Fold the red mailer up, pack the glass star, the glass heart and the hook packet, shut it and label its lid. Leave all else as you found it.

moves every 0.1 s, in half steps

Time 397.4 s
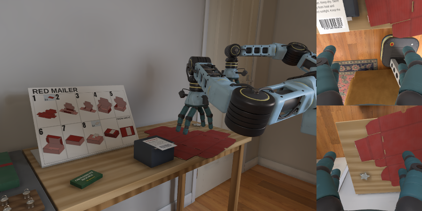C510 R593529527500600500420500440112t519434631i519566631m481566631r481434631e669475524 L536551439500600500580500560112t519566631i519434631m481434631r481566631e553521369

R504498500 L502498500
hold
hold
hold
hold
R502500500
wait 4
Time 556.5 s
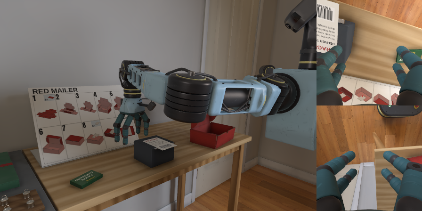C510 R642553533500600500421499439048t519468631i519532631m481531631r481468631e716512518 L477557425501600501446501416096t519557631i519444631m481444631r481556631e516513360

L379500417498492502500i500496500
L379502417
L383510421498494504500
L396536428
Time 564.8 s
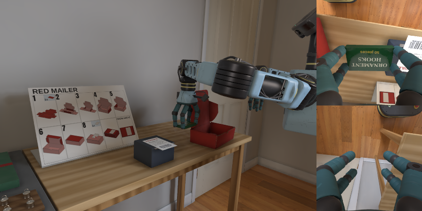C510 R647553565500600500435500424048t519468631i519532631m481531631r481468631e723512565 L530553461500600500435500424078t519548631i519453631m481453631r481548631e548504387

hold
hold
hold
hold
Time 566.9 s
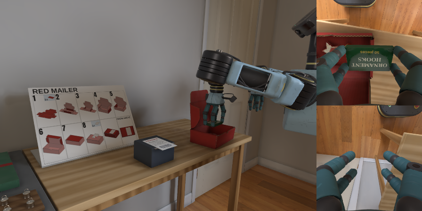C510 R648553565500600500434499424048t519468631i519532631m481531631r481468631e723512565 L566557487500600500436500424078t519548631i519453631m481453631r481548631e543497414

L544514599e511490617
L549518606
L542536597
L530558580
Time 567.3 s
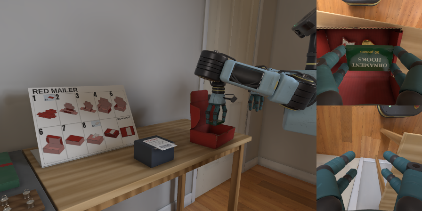C510 R648553566500600500434499424048t519468631i519532631m481531631r481468631e723512565 L573560504500600499435499424078t519548631i519453631m481453631r481548631e545496433

L514586553
L502600530
L497590512e500538520
L498566502e501524514
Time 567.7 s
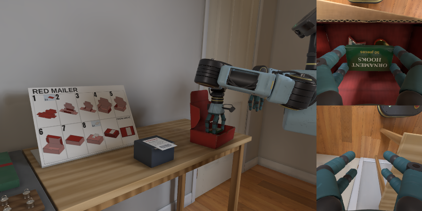C510 R648553566500600500434499424048t519468631i519532631m481531631r481468631e723512565 L574575511501600499436500424078t519548631i519453631m481453631r481548631e546503442

L500540498
L502522498t500490501i500517500m500516500r500484500
Lt500497500i500506500m500506500r500495500
L500504498t500501500i500499500m500499500r500501500
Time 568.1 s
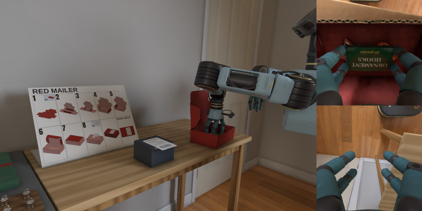C510 R648553566500600500434499424048t519468631i519532631m481531631r481468631e723512565 L574580511500600500435500424079t519548631i519453631m481453631r481548631e546504443

Lt500503500i500497500m500497500r500503500
Lt500505500i500495500m500495500r500504500
Lt500506500i500492500m500493500r500507500
Li500494500r500505500
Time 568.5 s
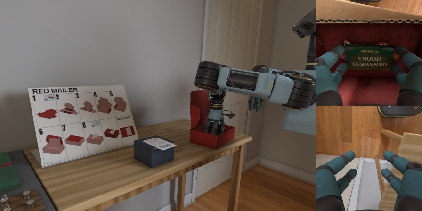C510 R648553566500600500434499424048t519468631i519532631m481531631r481468631e723512565 L574580511500600500435500424087t519552631i519449631m481449631r481551631e546505443

Lt500502500m500497500r500503500
Li500499500
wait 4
L500500496
L498500494
hold
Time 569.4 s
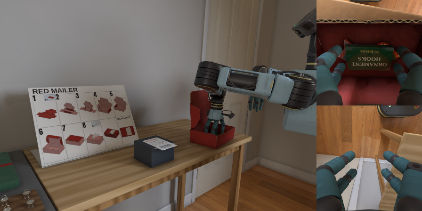C510 R648553566500600500434499424048t519468631i519532631m481531631r481468631e723512565 L574580511500600500436500424095t519556631i519445631m481445631r481555631e546505442

hold
hold
hold
R500494498 L502494498
R500484498e498484500 L502484498e500486502
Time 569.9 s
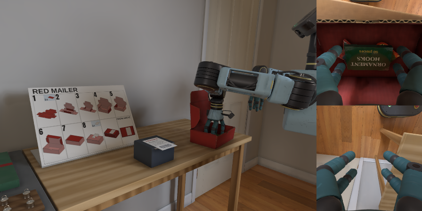C510 R648553566500600499434499424048t519468631i519532631m481531631r481468631e723512565 L574580511500600500436500424095t519556631i519445631m481445631r481555631e546505442

R500466498e498468500 L502466498e500468502
R502448498e498452502 L500448498e500452502
R502434496e496444502 L500434498e500442500
R502432496e496440502 L500432498e500440500
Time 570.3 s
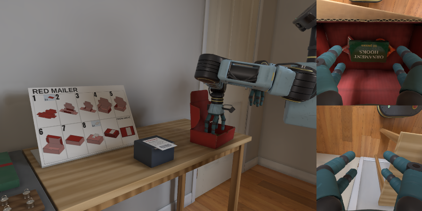C510 R648545566500600499434499424048t519468631i519532631m481531631r481468631e723506565 L574571511500600500436500424095t519556631i519445631m481445631r481555631e546498442

R500432498e496440502 L500432498e500438500
R500436498e496440502 L500438498e500442500
R500440498e498442502 L500440498e500442500
R500442496e498442502 L500444496e500444502
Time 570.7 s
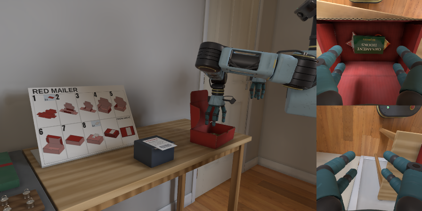C510 R648534566500600500434499424048t519468631i519532631m481531631r481468631e723496565 L574561511500600500435500424095t519556631i519445631m481445631r481555631e546488442

R500448496e500442500 L500448496e500444502
R500458496e500448500 L500460496e500452504
hold
L502490498
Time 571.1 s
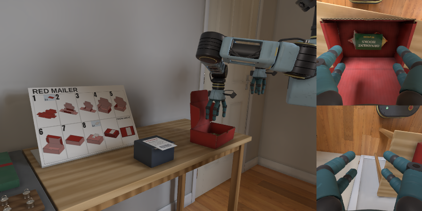C510 R648528565500600500434499424048t519468631i519532631m481531631r481468631e723487565 L574555511500600500435500424095t519556631i519445631m481445631r481555631e546480442

hold
hold
hold
R494502498498500500500t500502500i500498500m500499500r500501500 L502492496500502500500t500499500i500501500m500501500r500499500
R462520505488500505500t500503499i500495499m500496500r500504499 L513462485500512502500t500488500i500512500m500512500r500488500
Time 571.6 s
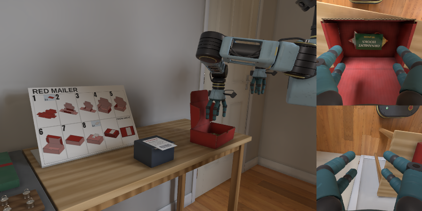C510 R648528566500600499434499424048t519468631i519532631m481531631r481468631e723487565 L574555511500600500435500424095t519556631i519445631m481445631r481555631e546479442

R425542512479502510500t500509498i500486497m500487498r500514498 L526426476498528502500
R393558517469502515500t500505500i500495500m500495500r500505500e425510538 L536400469496552506500t500488500i500512500m500512500r500489500e501472488
R381564518465502517500t500504500i500496500m500496500r500504500 L534390471493576509500t500488500i500512500m500512500r500489500e509446491
R377568518465502519500t500503501i500497501m500497501r500503501 L522388480493592511500t500488500i500512500m500512500r500488500e514444497
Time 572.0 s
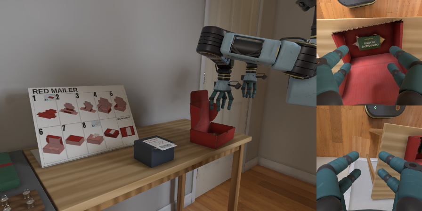C510 R633536568494599484434484426033t519475631i519524631m481524630r481476630e713489571 L579542507497600499419497441067t519541631i519458631m481458631r481543631e546474440

R377568518466504521500t500504501 L507386493493598513500t500488500i500512500m500512500r500488500e518440501
R377568518468504521500t500504500i500496500m500496500 L493386507495600514500t500488500i500512500m500512500r500488500
R377568520468504521500t500506500i500495500m500495500r500509500 L477392518495600514500t500495500i500505500m500505500r500495500
R375570518468504521500t500506500i500495500r500505500 L457412534497602514500t500495500i500505500m500505500r500495500
